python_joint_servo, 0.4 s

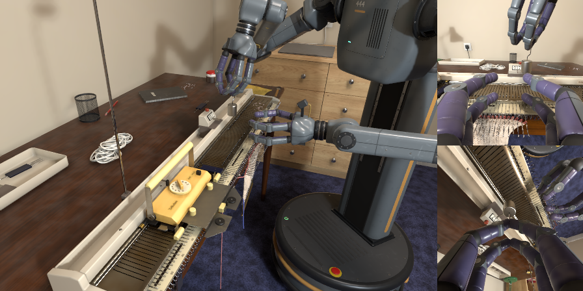R joints 33 47 -38 140 52 -107 -41, 526 -140 951, 31 8 -95, -26 97 0, 0, tips 22 -5 175, 22 4 175, -22 7 176, -22 -7 176. L joints -17 46 -28 129 -165 2 -78, 472 -41 860, 71 -70 -8, -70 -72 0, 48, tips 22 33 176, 22 -33 176, -22 -33 176, -22 33 176. Torso joints 587. Camera 952 724 1278, -36 -80 -48, -91 41 1
right.servo_j([0.574, 0.822, -0.663, 2.445, 0.911, -1.860, -0.711])
right.gripper.move(0.000)
right.move_thumb(0.022, -0.005, 0.175)
right.move_index(0.022, 0.004, 0.175)
right.move_middle(-0.022, 0.007, 0.176)
right.move_ring(-0.022, -0.007, 0.176)
left.servo_j([-0.304, 0.800, -0.488, 2.246, -2.875, 0.042, -1.353])
left.gripper.move(0.048)
left.move_thumb(0.022, 0.033, 0.176)
left.move_index(0.022, -0.033, 0.176)
left.move_middle(-0.022, -0.033, 0.176)
left.move_ring(-0.022, 0.033, 0.176)
torso.move(0.587)

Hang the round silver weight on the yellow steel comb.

right.servo_j([0.785, 0.673, -0.925, 2.361, 0.830, -1.959, -0.289])
right.move_thumb(0.022, 0.005, 0.170)
right.move_index(0.022, -0.012, 0.166)
right.move_middle(-0.022, -0.012, 0.166)
right.move_ring(-0.022, 0.012, 0.166)
left.servo_j([-0.303, 0.801, -0.489, 2.246, -2.875, 0.043, -1.353])
left.move_thumb(0.022, 0.034, 0.176)
